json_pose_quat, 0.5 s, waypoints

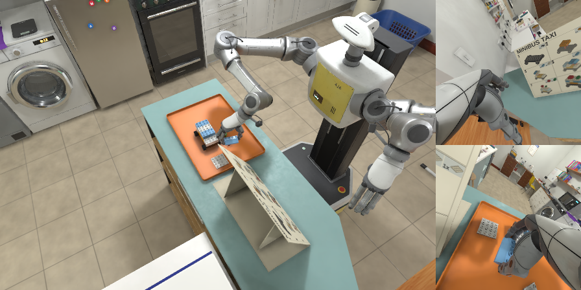R 589 -75 72, -1 0 -100, 95 -31 0, 57, tips 13 14 134, 26 87 135, 7 88 135, -11 44 66. L 424 460 290, 0 -1 -100, -91 -42 0, 104, tips 9 10 133, 25 -112 135, 6 -113 135, -11 -113 131. Base. Camera 977 633 1089, -25 -55 -79, -88 47 -5
{"right": {"position": [0.589, -0.075, 0.072], "rotation": [0.000, 0.809, 0.588, -0.004], "gripper": 0.057, "thumb": [0.013, 0.014, 0.134], "index": [0.026, 0.087, 0.135], "middle": [0.007, 0.088, 0.135], "ring": [-0.011, 0.044, 0.066]}, "left": {"position": [0.424, 0.460, 0.290], "rotation": [0.001, 0.843, -0.538, 0.003], "gripper": 0.104, "thumb": [0.009, 0.010, 0.133], "index": [0.025, -0.112, 0.135], "middle": [0.006, -0.113, 0.135], "ring": [-0.011, -0.113, 0.131]}, "base": [0.000, 0.000, 0.000]}

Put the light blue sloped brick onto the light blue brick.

{"right": {"position": [0.662, -0.129, 0.095], "rotation": [-0.003, 0.722, 0.692, -0.001], "gripper": 0.042, "thumb": [0.017, 0.058, 0.121], "index": [0.024, 0.064, 0.131], "middle": [0.007, 0.065, 0.129], "ring": [-0.011, 0.046, 0.061]}, "left": {"position": [0.424, 0.461, 0.290], "rotation": [0.002, 0.843, -0.538, 0.000]}}
